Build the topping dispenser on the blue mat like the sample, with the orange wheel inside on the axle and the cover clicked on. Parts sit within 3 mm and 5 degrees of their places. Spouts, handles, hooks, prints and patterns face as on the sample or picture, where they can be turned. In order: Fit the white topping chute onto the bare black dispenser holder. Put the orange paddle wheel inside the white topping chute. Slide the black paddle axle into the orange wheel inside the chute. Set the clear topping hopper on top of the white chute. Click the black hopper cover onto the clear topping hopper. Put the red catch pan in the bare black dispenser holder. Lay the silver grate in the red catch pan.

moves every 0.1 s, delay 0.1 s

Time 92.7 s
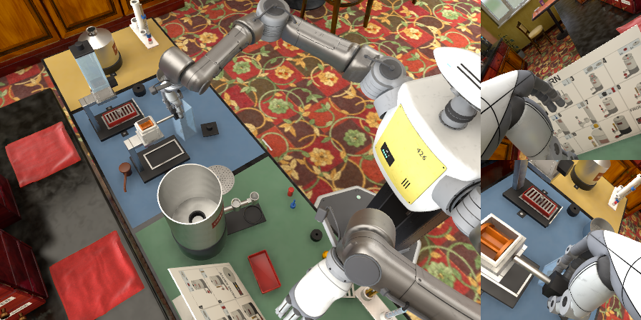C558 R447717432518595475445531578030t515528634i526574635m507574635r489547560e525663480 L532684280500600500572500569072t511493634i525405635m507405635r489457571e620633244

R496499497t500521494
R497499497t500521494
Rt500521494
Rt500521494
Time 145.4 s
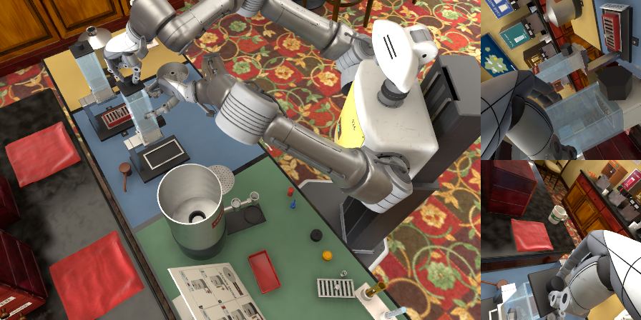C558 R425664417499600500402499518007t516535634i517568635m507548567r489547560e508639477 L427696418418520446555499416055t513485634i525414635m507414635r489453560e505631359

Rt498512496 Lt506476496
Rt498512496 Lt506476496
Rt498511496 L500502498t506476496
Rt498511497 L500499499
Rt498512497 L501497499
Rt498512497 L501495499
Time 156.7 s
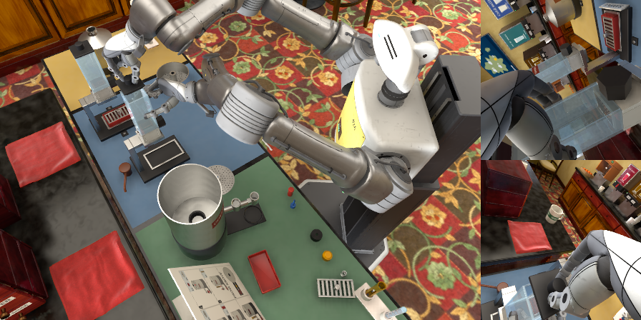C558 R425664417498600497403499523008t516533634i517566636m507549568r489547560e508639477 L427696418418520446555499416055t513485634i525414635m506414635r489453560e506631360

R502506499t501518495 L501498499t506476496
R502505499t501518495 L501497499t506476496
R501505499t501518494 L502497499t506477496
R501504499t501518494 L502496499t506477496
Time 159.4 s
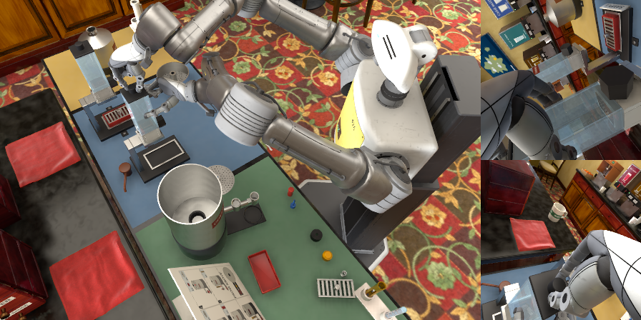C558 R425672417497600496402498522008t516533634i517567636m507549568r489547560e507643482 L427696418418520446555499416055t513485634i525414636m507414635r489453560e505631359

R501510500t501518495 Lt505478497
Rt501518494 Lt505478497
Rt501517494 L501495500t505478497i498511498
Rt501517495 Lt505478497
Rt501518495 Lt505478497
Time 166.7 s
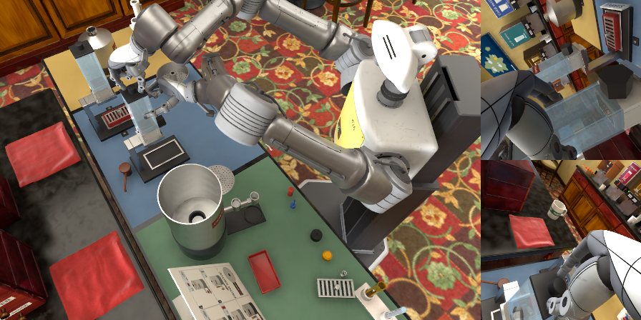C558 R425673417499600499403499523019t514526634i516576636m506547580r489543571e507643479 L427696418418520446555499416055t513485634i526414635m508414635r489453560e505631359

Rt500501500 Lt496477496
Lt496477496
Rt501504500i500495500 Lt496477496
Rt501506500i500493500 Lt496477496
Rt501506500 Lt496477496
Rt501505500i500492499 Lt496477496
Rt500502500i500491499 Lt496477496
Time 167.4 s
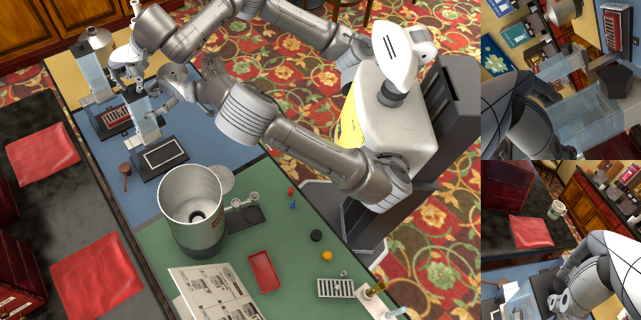C558 R424673417499600498403499523013t515530635i516572636m506547580r489543571e507643479 L427696418418520446555499416055t513485634i526414635m508414635r489453560e505631359

Rt500499500 Lt496477496
Rt501506498i501494498 Lt496477496
Rt502518494i503484494m500500497r500500498 Lt496477496
Rt503529490i505475489r500500497 Lt496477496
Rt503530489i505472488m500500496r500500497 Lt496477496
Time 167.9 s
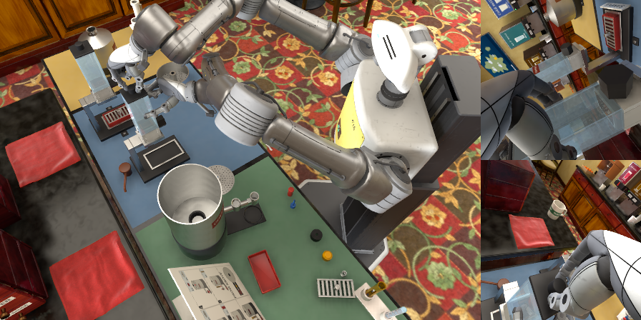C558 R424673417499600498403499523008t516533634i517566635m506547579r489543570e507643479 L427696418418520446555499416055t513485634i526414635m508414635r489453560e505631359

Rt503529489m500500497r500500497 Lt496477496
Rt503528489m501500497r500500497 Lt496477496
Rt503529489m501500497r500500497 Lt496477496
Rt503529489m500500497r500500497 Lt496477496
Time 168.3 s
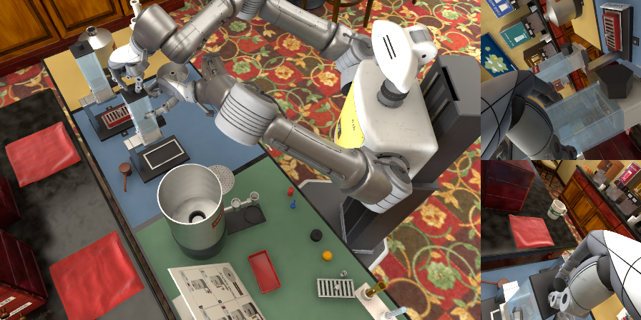C558 R424673417499600499403499523007t516533634i517566635m507547575r489543566e507643479 L427696418418520446555499416055t513485634i526414635m508414635r489453560e505632359

Rt503529489m500500497r500501497 Lt496477496
R501499499t503529489m500500497r500501497 L501501499t496477496
R501497499t503529489m500500497r500501497 L501502499t496477496
R501496499t503529489m500500497r500501498 L501503499t496477496
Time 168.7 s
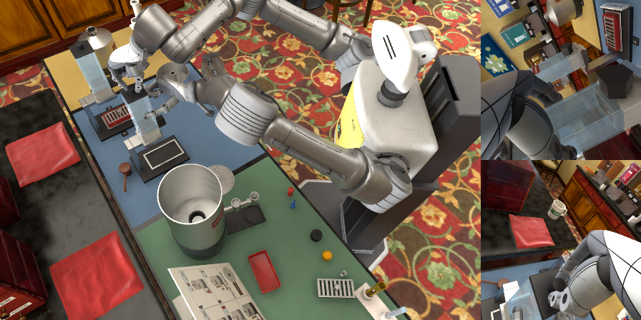C558 R425673417499600498403499523007t516533634i517566635m507547571r489544563e507643479 L427696418418520446555499416055t513485634i526414635m508414635r489453560e505631359

R501495499t503529489m500501498 L501504499t496477496
R501493499t504529489m500501498r500502499 L501504499t496477496
Rt503529489m500501499 L501505499t496477496
R502492499t503529489 Lt496477496
Rt503529489 L501506499t495477496m500511498
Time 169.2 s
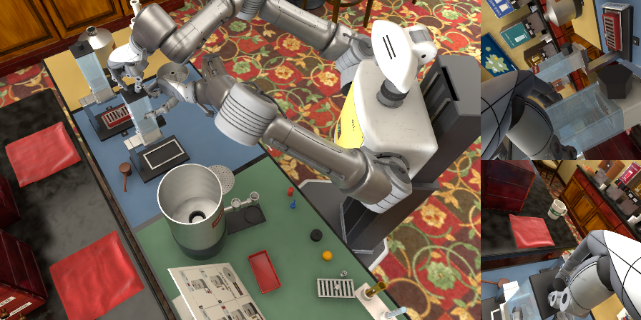C558 R424672417499600499403500523007t516534634i517566635m507548568r489547560e507643479 L427696418418520446555500416055t513485634i526414635m507414635r489453560e505632359

R501491499t503528489 Lt495476496
Rt503528489i505471487 L501507499t495476496i500510499
R501490499t503528488 Lt502476496i499511499m499510498
R501499500t503528489 Lt502476496
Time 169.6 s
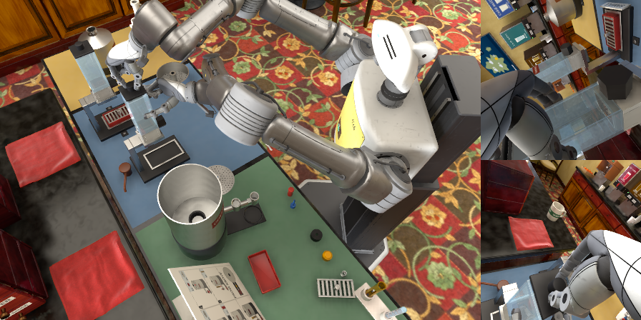C558 R425669417498600498403499523007t516534634i517567635m507548568r489547560e507642479 L427696418418519446555500416055t513485634i526414635m507414635r489453560e505632359

R500501500t503528489 L500508499t502477496
Rt503528489 Lt502476496
R500500499t503528489 Lt502476496
Rt503528489 Lt502476496
Rt503528489 Lt502476496
Rt503528489 Lt502476496
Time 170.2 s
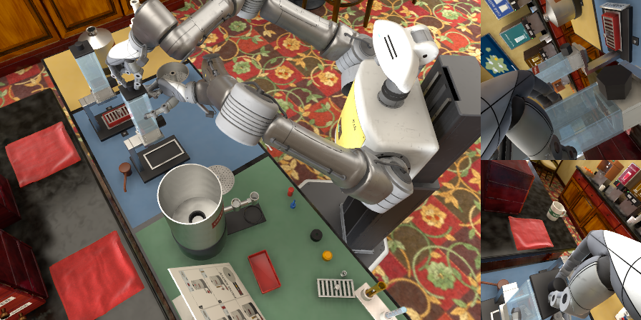C558 R425669417499600498403499523007t516534634i517567635m507548568r489547560e507642478 L427697418418519446555499416055t513486634i525414635m506414635r489453560e505632359

Rt503528489 Lt502476496
R500499500t503528489 L501505498t502476496
Rt503528489 L501503499t502476496
Rt503528489 L501501499t502476496
R501498499t503528489 L502499499t502476496
R501497499t503528489 L502498499t502476496
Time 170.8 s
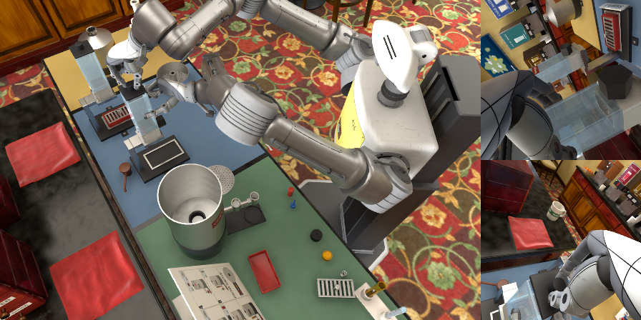C558 R424670417499600498403499523007t516534634i517567635m507548568r489547560e507642478 L427696418418520446555499416055t513486634i525414636m506414635r489453560e505632359

Rt503528489 L502498499t502476496
R502497499t502528489 L502497499t502476496
Rt502528489 L502496499t502476496
Rt502528489 Lt502477496
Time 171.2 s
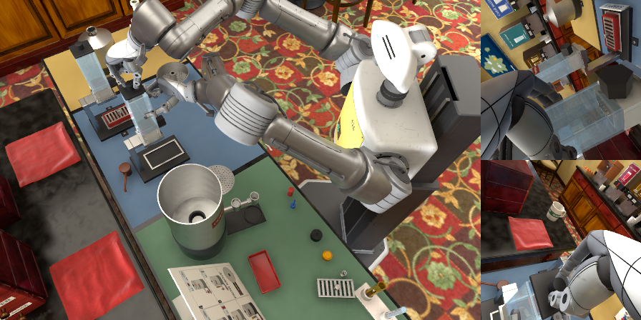C558 R424669417499600498403499523007t516534634i517567635m507548568r489547560e507641478 L427696418418520446555499416055t513485634i526414636m507414635r489453560e506631359

Rt502528489 Lt502477496
Rt502528489 Lt502477496
Rt502528489 Lt502477496
Rt502528489 Lt502477496
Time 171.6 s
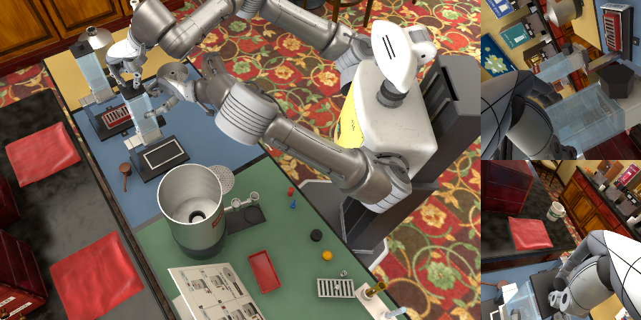C558 R424669417499600498403499523007t516534634i517567635m507548568r489547560e507641478 L427696418418520446555499416055t513485634i526414636m507414635r489453560e506631359

Rt502528489 Lt502477497
Rt502528489 Lt502477497
R503499500t502528489 Lt502477497
Rt502528489 Lt503477497
Rt502528489 Lt503478496
Rt502528489 Lt503478496
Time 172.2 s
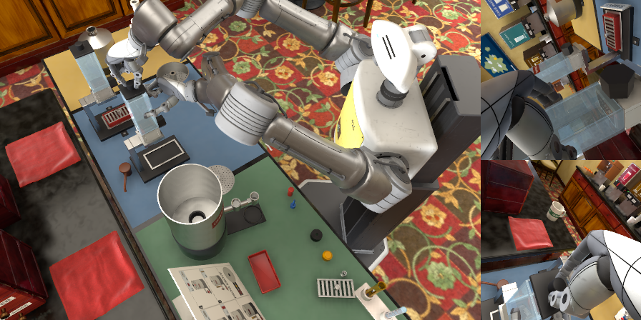C558 R425669417499600498403499523007t516534634i517567635m507548568r489547560e507641478 L427696418418520446555499416055t513485634i526414636m507414635r489453560e506631359

Rt502528489
Rt502528489 L501500500
Rt502528489 L501502500
Rt502528489 L501504499
Rt502528489 L501505499
Rt502528489 Lt503477496
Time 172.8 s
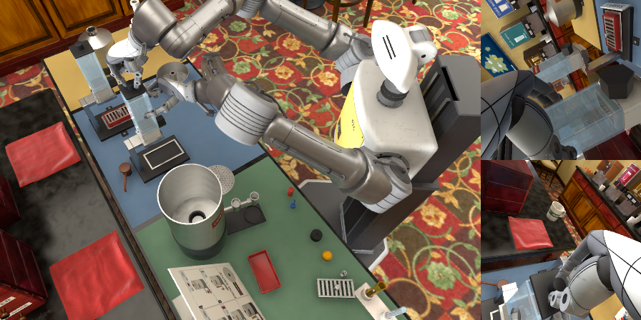C558 R425669417499600498403499523007t516534634i517567635m507548568r489547560e507641478 L427696418418520446555499416055t513485634i525414636m506414635r489453560e506631359

Rt502528489 L501502499
Rt502528489 L501501499
R501499499t502528489 L501500499
Rt502528489 L501499500
Rt502528489 L502499500
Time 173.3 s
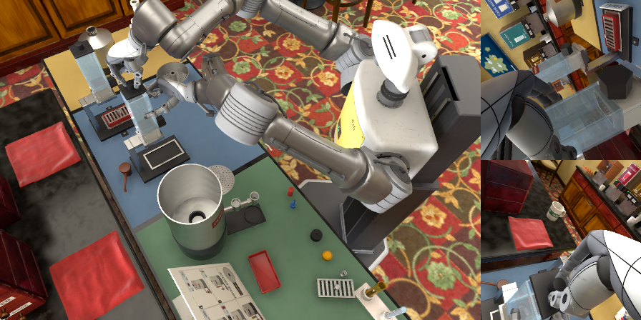C558 R425669417499600498403499523007t516534634i517567635m507548568r489547560e507641478 L427696418418520446555499416055t513485634i525414636m506414635r489453560e506631359

Rt502528489 L502498499
Rt502528489
Rt502528489
Rt502528489
Rt502528489
Rt502525491i505474489 L501499500
R502500499501498502500t501522492i504477491
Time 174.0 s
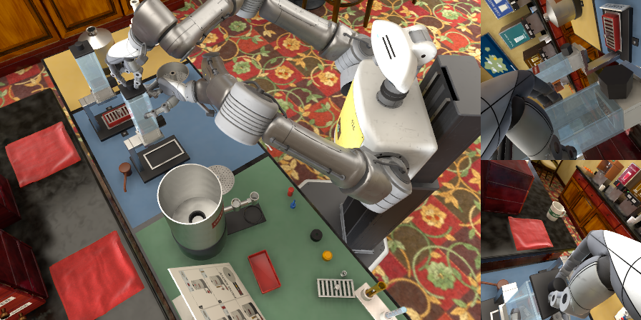C558 R425669417499600498403499523007t516534634i517567635m507548568r489547560e507641478 L427696418418520446555499416055t513485634i525414636m507414635r489453560e506631359

R503500499501497502500t501520493i504478492
Rt501519493i504479492
Rt501518494i503480493
Rt501518494i503481493
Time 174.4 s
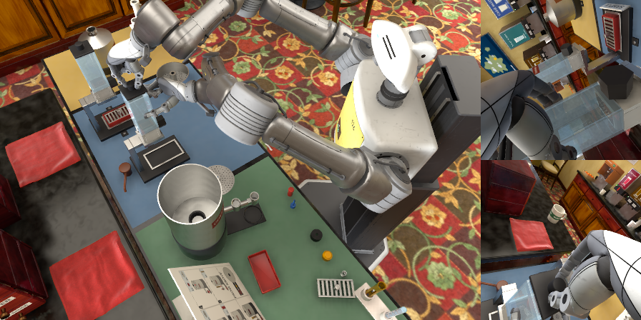C558 R425669417497600499402497520008t516533634i517567635m507548568r489547560e507641480 L427696419418520446555499416055t513485634i526414636m507414635r489453560e506631359

Rt500517495
Rt500517495i502482494
Rt501517495 L501498499
R501499499t501517495i502483494 L501497499
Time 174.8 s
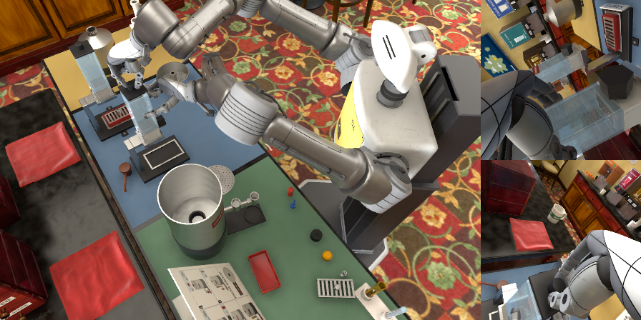C558 R425669417497600499402498520008t516533634i518566635m507548568r489547560e507641480 L427696418418520446555499416055t513485634i525414636m507414635r489453560e506631359

Rt501518495
Rt501517495
Rt501517495 L502497499
Rt501517495
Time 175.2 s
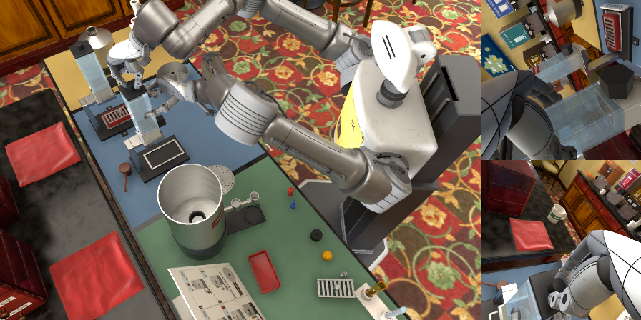C558 R425669417497600499402498520008t516533634i518566635m507548568r489547560e507641479 L427696418418520446555499416055t513485634i526414636m507414635r489453560e506631359

Rt501517495
Rt501517495
R501500500500501500500t501517495 Lt505478497
R501500500500502500500t501517495
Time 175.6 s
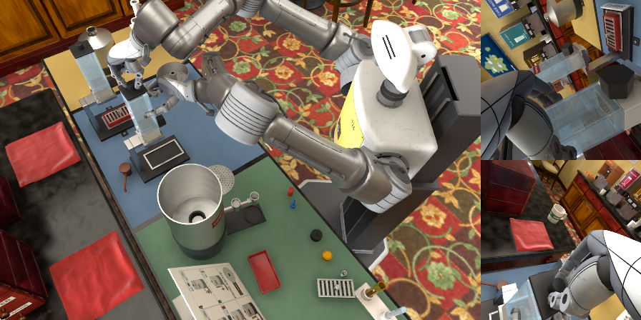C558 R425669417497600499402498520008t516533634i518566635m507548568r489547560e507641479 L427695418418520446555499416055t513485634i526414636m507414635r489453560e506631359

R501501500500502499500t501517495 Lt505478497
R502503500t501517495 Lt505478497
R502505499t501517495 Lt505478497
R501505499t501517495e499501499 L501499500t506478497
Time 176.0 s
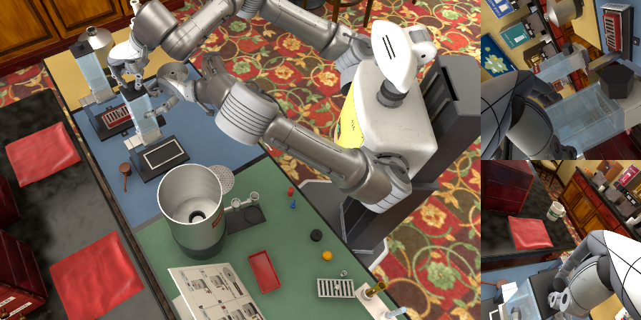C558 R425670417498600499403499522008t516533634i518566635m507548568r489547560e507642479 L427696418418520446555499416055t513485634i526414636m507414635r489453560e506631359

R501504499t501517495 Lt506478497
R502502500t501517495 L501498499t506477497
R502501500t501517495 Lt506477497
Rt502517495 L501497499t506478497
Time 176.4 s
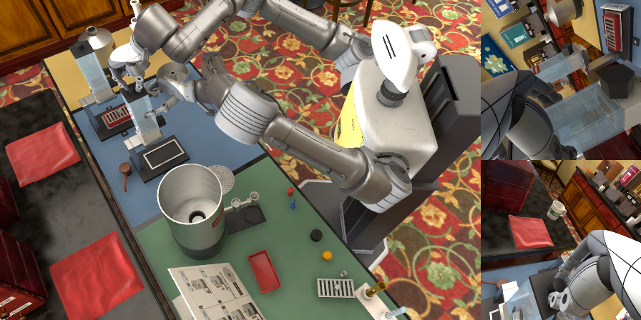C558 R425672417498600499403498523008t516533634i518566635m507548568r489547560e507642480 L427696418418520446555499416055t513485634i526414636m507414635r489453560e506631359

Rt502517495 Lt506478497
Rt502517495 Lt506478497
Rt502517495 Lt506478497
Rt502517495 Lt506478497
R502499499t502517495 L501499499t506478497
R502498499t502517495 L501501499t506478497
R501497499t502517495 L501502499t507478497
R501496499t502517495 L501502499t507478497
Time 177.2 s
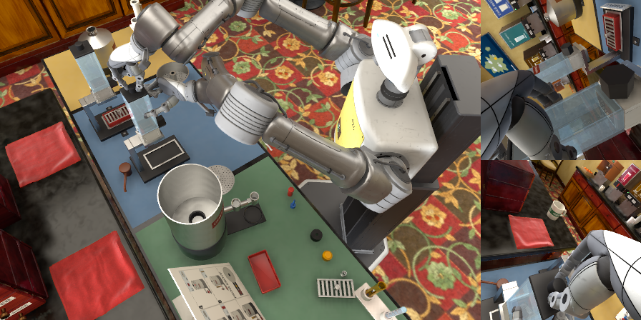C558 R425672417498600499403499522008t516533634i518566635m507548568r489547560e507642480 L427696418418520446555499416055t513485634i525414636m507414635r489453560e506631359

Rt502517495 Lt507477497
Lt507477496
Lt507477496
Lt507477496
R501498499 L501502499t507477496
R502496499 L501503499t507477497
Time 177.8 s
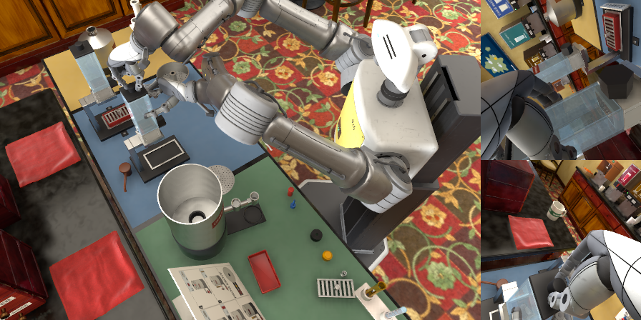C558 R425671417498600499403499522008t516533634i518566635m507548568r489547560e507641479 L427696418418520446555499416055t513485634i525414636m506414635r489453560e506631359

R502494499 L501504499t507478497i499511498
R501494500 L501505499t507478497
R501495500 Lt507478497
L501503499t507478497
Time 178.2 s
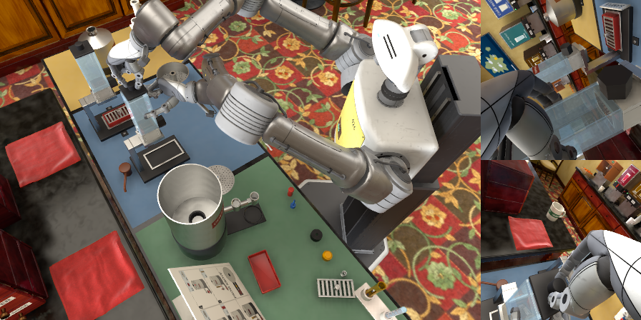C558 R425669417498600499403498523008t516533634i518566635m507548568r489547560e507641479 L427696418418520446555499416055t513485634i525414635m506414635r489453560e505632359

R500499499 L501501499t507477497
R500500499 L501500500t507477497
L501499500t507477497
L502499499t507477497
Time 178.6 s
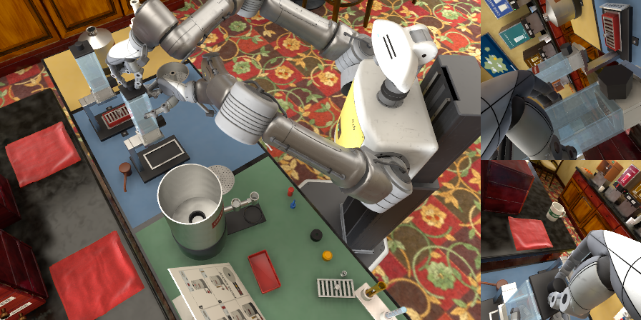C558 R425669417498600499403499522008t516533634i518566635m507548568r489547560e508641479 L427696418418520446555499416055t513485634i525414635m506414635r489453560e506631359

L502499499t507476497
Lt507477497i499512499
Lt508477497
Lt508477496
Lt508477496
L501498500t508477496
Lt508477496
L501497500t508477496
Lt508477497
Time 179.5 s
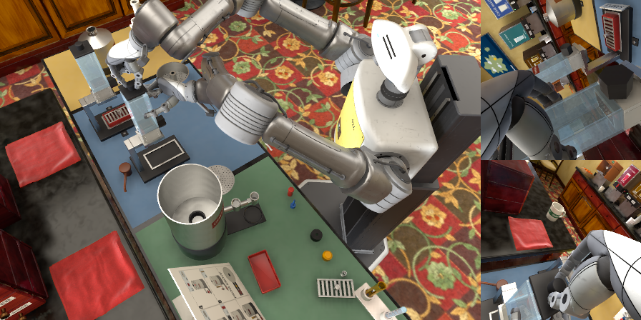C558 R425669417498600499403499522008t516533634i518566635m507548568r489547560e508640479 L427696418418520446555499416055t513485634i525414635m507414635r489453560e506631359

L502497499t508478497
Lt508478497
Lt508478497i498511498
Lt508478497
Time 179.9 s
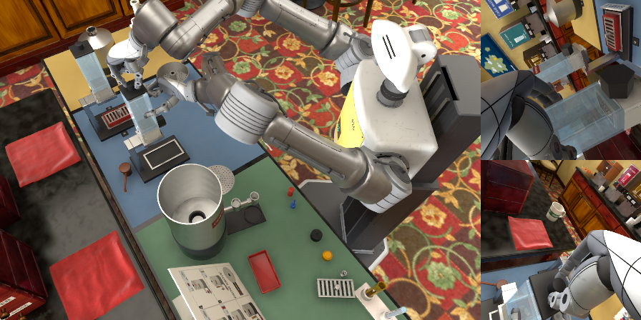C558 R425669417498600499403499522008t516533634i518566635m507548568r489547560e508640479 L427696419418520446555499416055t513485634i525414635m507414635r489453560e506631359

Lt508478497
Lt508478497i499511499
L501498499t508478497
Lt508478497
Lt508478497i499512499
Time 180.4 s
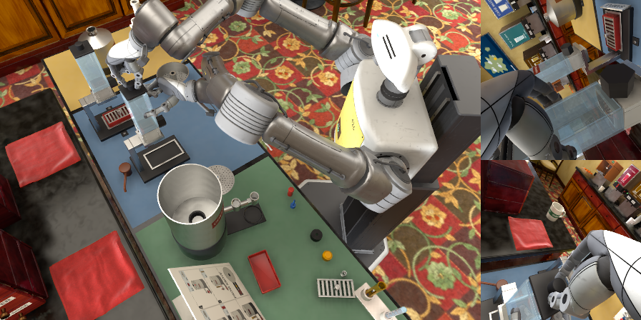C558 R425669417498600499403499522008t516533634i518566635m507548568r489547560e508640479 L427696418418520446555499416055t513485634i525414635m506414635r489453560e506631359

L501500500t508478497
L501502500t508478497
L501504499t508478497
L501506499t508477497
Lt508477497
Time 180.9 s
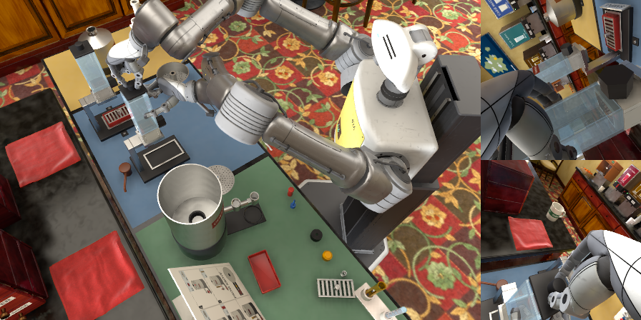C558 R425669417498600499403499522008t516533634i518566635m507548568r489547560e508640479 L427696418418520446555499416055t513485634i525414635m506414635r489453560e506631359

L501502499t508477497
L501501499t508477496
L501500499t508477496m500511497
L501499499t508477496
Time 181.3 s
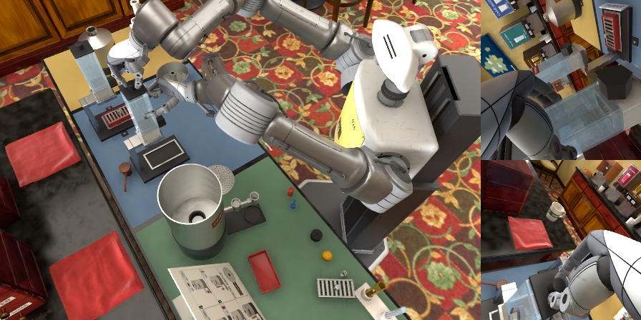C558 R425669417498600499403499522008t516533634i518566635m507548568r489547560e507641479 L427696418418520446555499416055t513485634i524414635m506414635r489453560e506631359

Rt504517495i501484494 Lt508477496
L501499500t508477497
Lt508477497
Lt508477497
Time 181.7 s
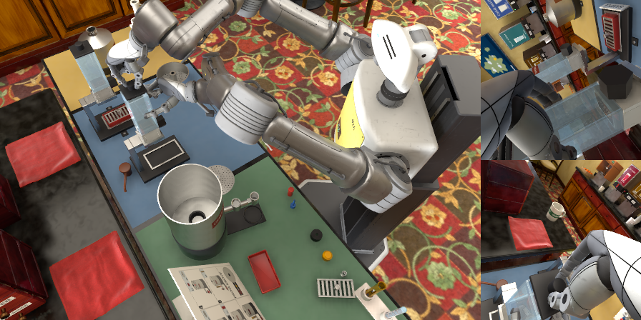C558 R425669417498600499403499522008t516533634i517566635m507548568r489547560e508640479 L427696418418520446555499416055t513485634i525414635m506414635r489453560e506631359

L502499499t508477497
Lt508477497
Lt508477497
Lt504488499i500506499m500505499
Lt500500499i500501500m500501500
Lt500501500i500499500m500499500
hold
Lt500500501i500499500m500499500
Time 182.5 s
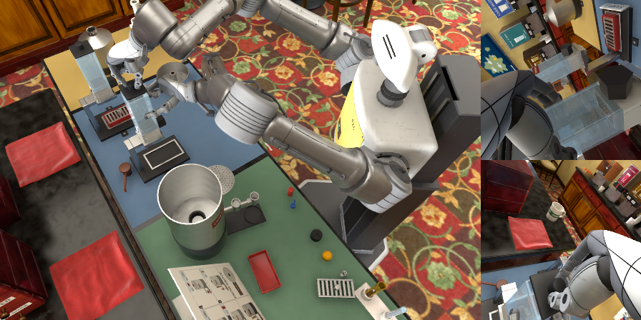C558 R425669417498600499403499522008t516533634i517566635m507548568r489547560e508640479 L427696418418520446555499416059t512487634i525413635m506413635r489453560e506631359

Lt500501500i500499500m500499500
Lt499505500i500495500m500495500
Lt499507500i500492500m500492500r500502505
hold
Lt500503500i501497500r500501506
Lr500501506
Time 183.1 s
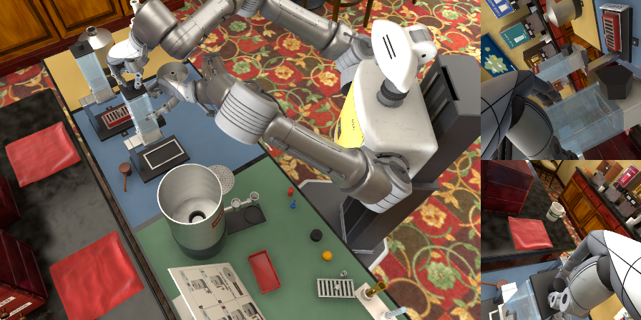C558 R425669417498600499403499522008t516533634i517566635m507548568r489547560e508640479 L427696418418520446555499416073t511494634i525405636m506405635r489455564e506631359

Lr500501505
Lr500502504
Lr500501502
hold
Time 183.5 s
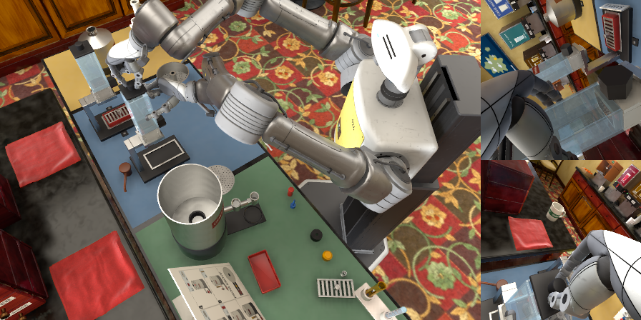C558 R425669417498600499403499522008t516533634i517566635m507548568r489547560e508640479 L427696418418520446555499416074t511494634i526404636m506404635r489456571e506631359

Lt500499500
hold
R501500499
R501501499
R501503499
R501504499
R502504499
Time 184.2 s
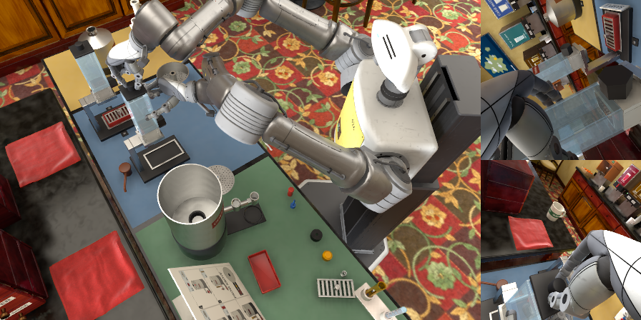C558 R425670417498600499403499522008t516533634i517566635m507548568r489547560e507641479 L427696418418520446555499416073t511494634i526404636m506404635r489457571e506631359

R502504499
R502503500
R501503500
R501502499
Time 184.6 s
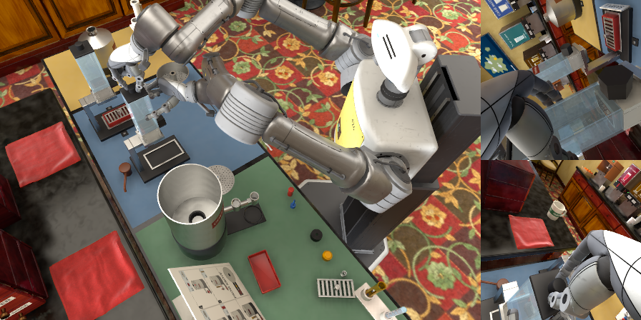C558 R425672417498600499403499522008t516533634i517567635m507548568r489547560e507642480 L427696418418520446555499416073t511494634i526404636m506404635r489457571e506631359

R501503499
R501504500
hold
R501504499
hold
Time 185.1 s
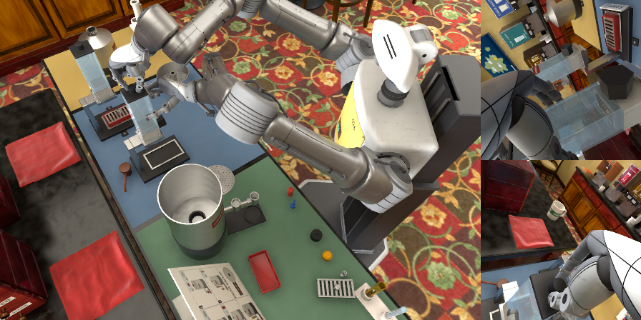C558 R425672417498600499403498522008t516533634i517567635m507548568r489547560e507642480 L427696418418520446555499416073t511494634i526404636m506404635r489457571e506631359

hold
R501505499
R501506499501499500500
R501507500
R501508500
hold
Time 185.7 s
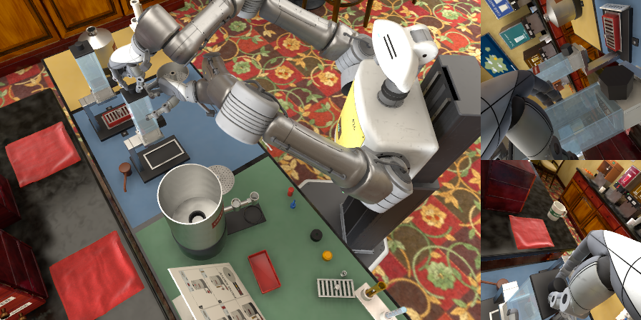C558 R425673417498600499402498522008t516533634i517567635m507548568r489547560e507643480 L428696418418520446555499416073t511494634i526404636m506404635r489457571e506631359

R501508500
Rt501516495i503482494
Rt501516495
Rt501516495
R501506500t501516495
R501505499t501516495
R500503499t501516495
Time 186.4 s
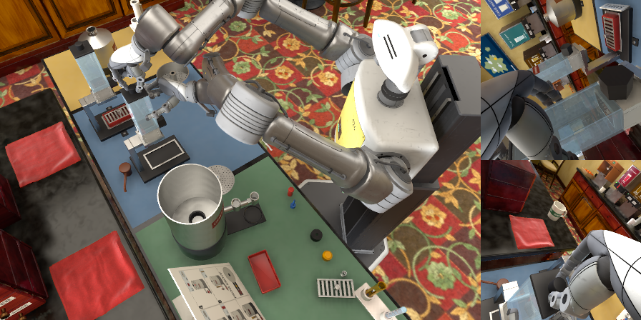C558 R425673417498600499402498522008t516534634i517567635m507548568r489547560e507643480 L427696418418520446555499416073t511494634i526404636m506404635r489457571e506631359

R501502499t501512497i502487496
Rt500504499i500496499
Rt500499500i500501500
hold
Rt500499500i500501500
Rt500499500i500501500
Rt500496500i500503500
Rt499493500i500507500m500499503r500499503
Rt499491501i500508500m500500505r500499506
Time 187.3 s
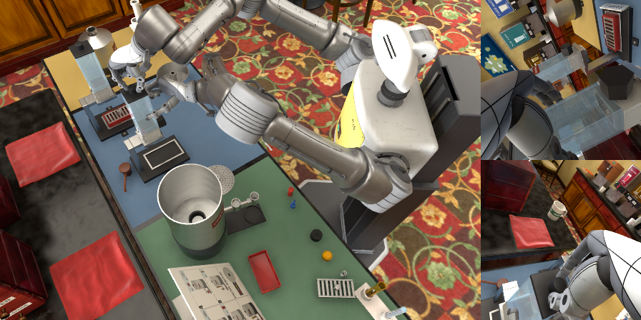C558 R425673417498600500402498522010t516532633i516569635m507548568r489547560e507643480 L427696418418520446555499416073t511494634i526404636m506404635r489457571e506631359

Rt498491501i499508500m500500506r500499506
R501500499t498491501m500500507r500499506
R501496499m499500506r500498505
R501489499t499498501m499499506r500498504
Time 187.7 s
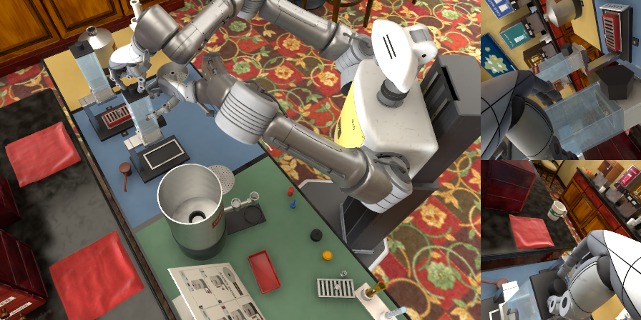C558 R425673417498600500402498522020t515526634i516577635m507548575r489545567e507643480 L427696418418520446555499416073t511494634i526404636m506404635r489457571e506631359

R502480500t501508500i501495500m500500503r500499502
R502475499t502515498i502489499m500500498r500500498
R502482499t500502500i500499501m500500501r500500501
Ri499501500r500500501
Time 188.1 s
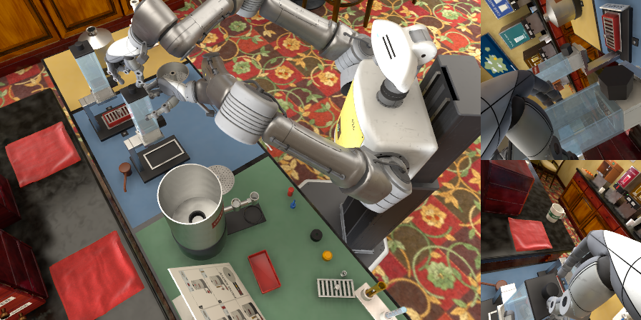C558 R425666417498600500402498522015t515529634i517574635m507547579r489544570e508640478 L427696418418520446555499416073t511494634i526404636m506404635r489457571e506631359

Rm500500502
hold
L502499500t500502500i500498500m500498500
R502496499 L507498503
